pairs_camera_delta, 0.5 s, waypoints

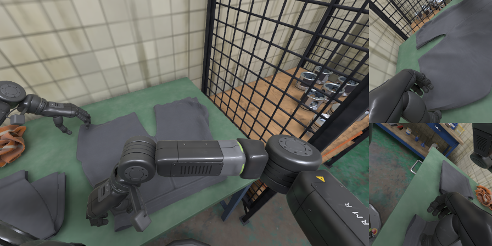R -179 241 426, 2 69 73, -94 26 -22, 47, tips 15 16 124, 22 78 125, 4 78 125, -13 79 121, -27 81 109. L -428 23 646, 1 69 72, -86 38 -35, 48, tips 15 -16 124, 21 -79 126, 4 -78 125, -13 -79 121, -28 -81 109. Base. Head 17 43. Camera 1353, -2 -69 -73

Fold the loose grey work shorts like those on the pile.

R: position x=-6 y=+16 z=+14 rotation rx=-0.2 ry=-0.4 rz=-0.6 grip=+1 thumb thumb_x=+0 thumb_y=+0 thumb_z=+0 index index_x=+0 index_y=+0 index_z=+0 ring ring_x=+0 ring_y=+0 ring_z=+0 little little_x=+0 little_y=+0 little_z=+0 | L: position x=+0 y=+11 z=+11 grip=+1 thumb thumb_x=+0 thumb_y=+0 thumb_z=+0 index index_x=+0 index_y=+0 index_z=+0 middle middle_x=+0 middle_y=+0 middle_z=+0 ring ring_x=+0 ring_y=+0 ring_z=+0 little little_x=+0 little_y=+0 little_z=+0 | base forward=+0 left=+0 turn_left=+0.0
